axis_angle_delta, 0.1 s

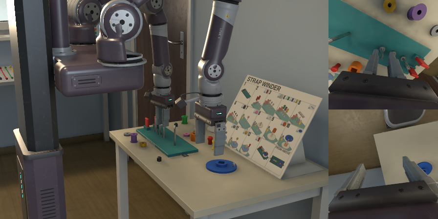R 295 -258 171, 0 0 -100, 0 100 0, 94. L 397 287 64, 0 0 -100, -27 96 0, 26. Base. Camera -325 -1292 629, 40 87 -28, 91 -42 0

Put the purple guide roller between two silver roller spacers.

right position: 0.0 0.0 0.0
left position: -3.6 0.9 1.6; rotation: 0.05 0.11 0.99 4.7; gripper: 5.3
